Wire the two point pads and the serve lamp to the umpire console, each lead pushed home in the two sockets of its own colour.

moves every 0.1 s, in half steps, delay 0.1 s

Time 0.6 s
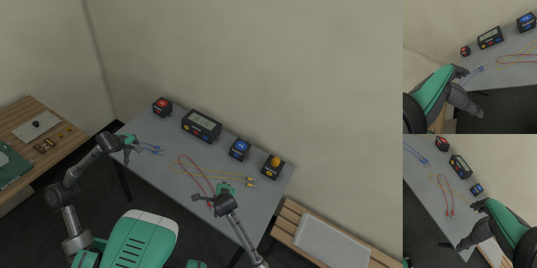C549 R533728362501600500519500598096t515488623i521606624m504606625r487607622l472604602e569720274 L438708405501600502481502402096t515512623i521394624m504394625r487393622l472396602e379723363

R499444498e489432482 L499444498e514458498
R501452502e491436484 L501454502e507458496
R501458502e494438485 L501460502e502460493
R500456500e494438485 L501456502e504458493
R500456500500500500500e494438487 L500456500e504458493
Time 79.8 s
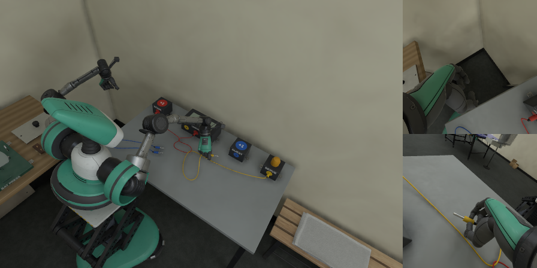C549 R533789460525597496485500401000t518536605i519558607m507545563r490542556l478542551e460707445 L383746554540592498575466444012t518472607i517433608m507457574r490460566l479461560e316728505

L517470497e517472506
L510486499e507482501
Le504496501
L500498500
hold
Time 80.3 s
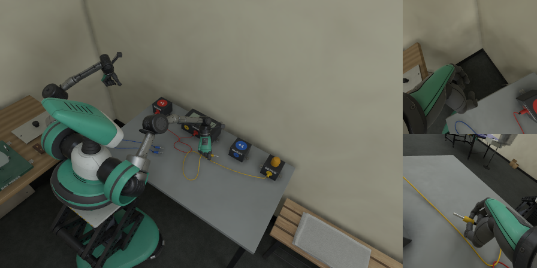C549 R533789460525597496485500401000t518536605i519558607m507545563r490542556l478542551e460707445 L387740553540592498575466444012t518472607i517433608m507457574r490460566l479461560e318724506

hold
B498501503
B492503514
Rt503519489i504480485r500501500 B484507530
B475511547
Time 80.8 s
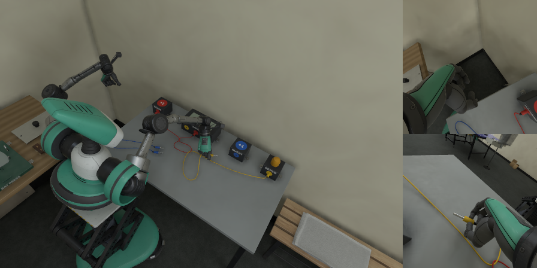C549 R531790462525597497487500401000t518536605i519558607m507545563r490542556l478542551e456707446 L382741553540592499577466446012t518472607i517433608m507457574r490460566l479461560e311724502

B468514559
B462516569
B459517575
B458517577
B459516575
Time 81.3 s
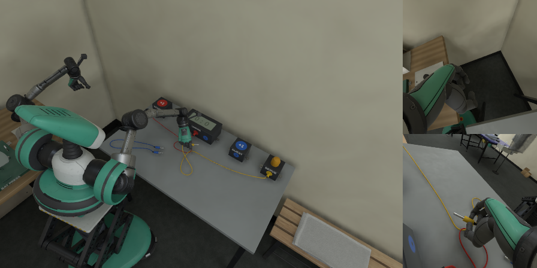C549 R496789482525597503509500400000t518536605i519558607m507545563r490543556l478542551e425707449 L331741537540591508587466464012t518472607i517433608m507457574r490460566l479461560e272724470

B463515569
B468514560
B475511547
B483508531
B493503515
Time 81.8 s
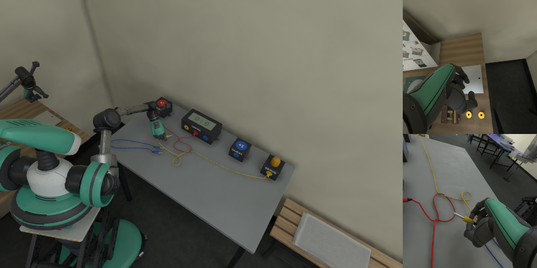C549 R460788492525597508530500405000t518536605i519558607m507545563r490543556l478542551e401707447 L287740511537591517592465483012t518472607i517433608m507457574r490460566l479461560e246724437

hold
hold
hold
hold
hold
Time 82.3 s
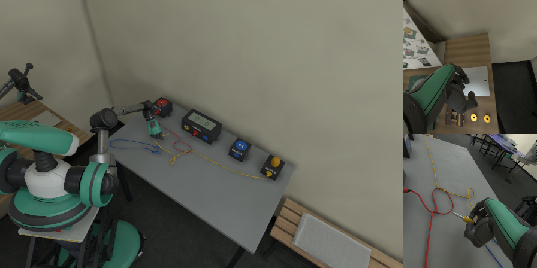C549 R459789494524597508531500405000t518536605i519558607m507545563r490543556l478542551e400707447 L286741510537592517593466484012t518472607i517433608m507457574r490460566l479461560e246724437

hold
hold
hold
hold
hold
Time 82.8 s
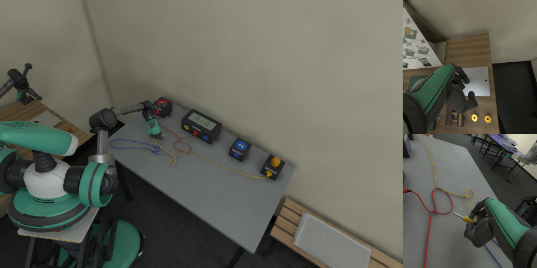C549 R458789493524597508531500405000t518536605i519558607m507545563r490543556l478542551e400707447 L285740510537591517593466484012t518472607i517433608m507457574r490460566l479461560e246724436

hold
hold
hold
hold
hold
